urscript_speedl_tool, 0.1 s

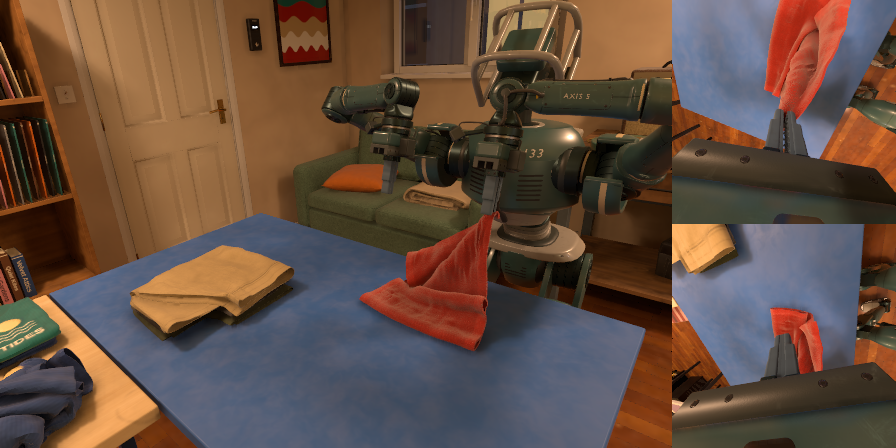R 99 292 921, -19 96 -21, 63 28 72, 0. L 276 295 766, -19 96 -22, 64 29 72, 4. Base. Camera 1311, -2 37 93, 100 6 0

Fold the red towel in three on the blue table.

speedl(in_tool([-0.005, -0.016, -0.017, 0.06, 0.00, 0.00]), a=5) # right
rq_move(254) # right
speedl(in_tool([0.006, -0.025, -0.017, 0.06, 0.00, 0.00]), a=5) # left
rq_move(241) # left
set_base([0.000, 0.000, 0.00])
